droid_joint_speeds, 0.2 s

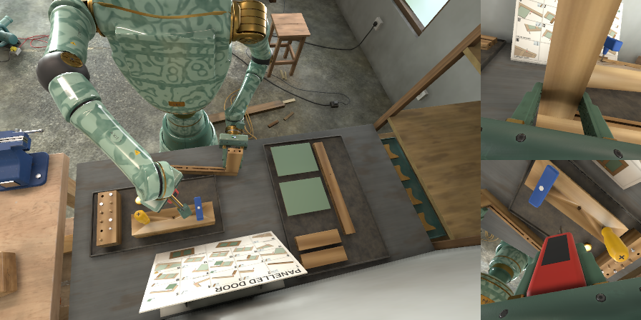R joints 111 -7 -128 51 -73 97 -42, 521 5 248, -18 -2 -98, 83 -53 -14, 42. L joints -30 21 -19 117 76 26 99, 354 210 73, 99 -7 -13, -7 -100 0, 50. Torso joints 392. Base. Camera 747 124 961, -42 12 -90, 5 99 11

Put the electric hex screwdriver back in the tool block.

[-0.11, 0.03, 0.33, -0.04, -0.61, -0.02, -1.09, 0.71, -0.01, 0.00, 0.01, 0.00, -0.02, -0.01, 0.02, 0.64, 0.000, 0.000, 0.000, 0.00]
